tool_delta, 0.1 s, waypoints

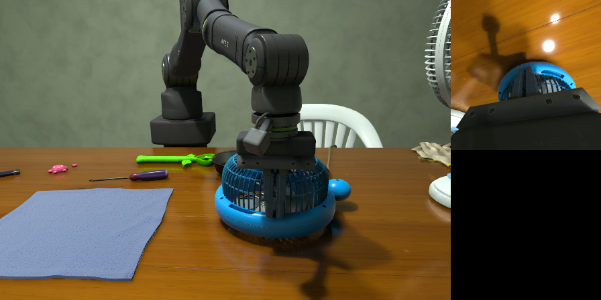R 72 228 460, 1 100 0, -99 1 15, 4. Camera 297, -1 27 96, 100 2 0

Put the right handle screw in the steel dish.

R500500488499500500496
